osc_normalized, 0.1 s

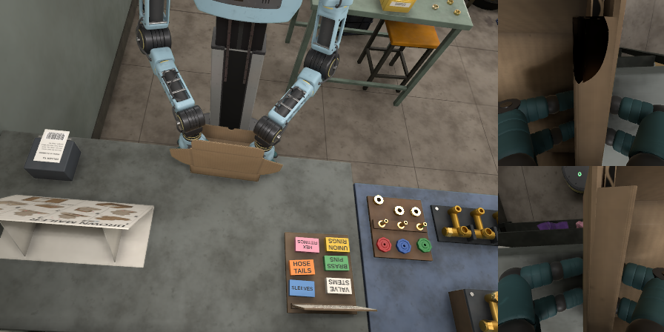R 376 -126 -3, 0 0 -100, 4 100 0, 4, tips 19 -3 106, 19 17 110, -19 16 106, -19 -3 106. L 387 103 -6, 1 0 -100, 4 100 0, 5, tips 19 13 109, 19 -8 108, -19 -8 108, -19 13 108. Base. Camera 946 -26 1062, -45 8 -89, -5 99 12

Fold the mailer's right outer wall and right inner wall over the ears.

[0.000, 0.000, -0.024, 0.000, 0.000, 0.000, 0.85, 0.000, -0.017, 0.000, 0.000, 0.018, -0.001, 0.000, 0.015, 0.001, 0.000, -0.016, 0.001, -0.002, 0.001, 0.001, 0.000, 0.000, 0.000, 1.00, 0.000, 0.000, 0.000, 0.000, 0.000, 0.000, 0.000, 0.000, 0.000, 0.000, 0.000, 0.000, 0.000, 0.000, 0.000]
